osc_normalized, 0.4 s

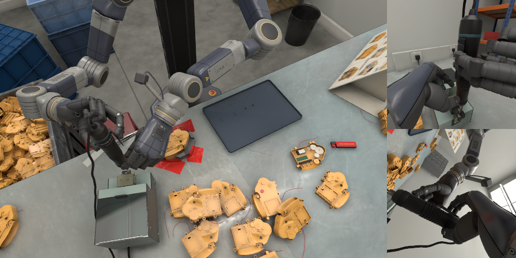R 579 -314 277, 96 28 4, -28 96 8, 38, tips 16 21 124, 24 75 125, 7 75 125, -10 43 56, -22 42 51. L 600 -295 192, 5 -74 -67, -91 25 -34, 12, tips 15 -28 125, 15 -66 125, 6 -43 74, -10 -41 67, -21 -39 60. Base. Camera 883 -178 738, -50 11 -86, 28 96 -4

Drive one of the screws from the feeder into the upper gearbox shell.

[0.002, -0.004, -0.082, 0.000, 0.000, 0.000, 0.52, 0.000, 0.000, 0.000, 0.000, 0.000, 0.000, 0.000, 0.000, 0.000, 0.000, 0.000, 0.000, 0.000, 0.000, 0.000, -0.006, 0.000, -0.087, 0.000, 0.000, 0.000, 0.74, 0.005, 0.001, -0.008, 0.000, 0.000, 0.000, 0.000, 0.000, 0.000, 0.000, 0.000, 0.000, 0.000, 0.000, 0.000, 0.000, 0.000, 0.000]
